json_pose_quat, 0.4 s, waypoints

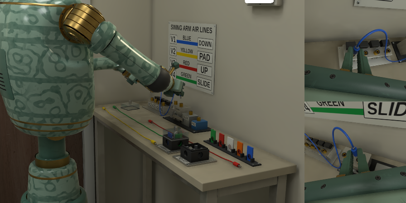R 614 68 134, 78 40 -48, 45 -89 0, 11. L 637 373 108, 70 -32 -64, -40 -92 2, 11. Base. Camera -466 -1481 507, 51 84 -21, 86 -52 1
{"right": {"position": [0.614, 0.068, 0.134], "rotation": [0.117, -0.837, -0.201, -0.495], "gripper": 0.011}, "left": {"position": [0.637, 0.373, 0.108], "rotation": [0.094, 0.886, -0.181, 0.416], "gripper": 0.011}, "base": [0.000, 0.000, 0.000]}

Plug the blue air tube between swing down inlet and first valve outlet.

{"right": {"position": [0.623, 0.072, 0.121], "rotation": [0.114, -0.836, -0.202, -0.498], "gripper": 0.000}, "left": {"position": [0.645, 0.373, 0.096], "rotation": [0.093, 0.887, -0.180, 0.415], "gripper": 0.000}}
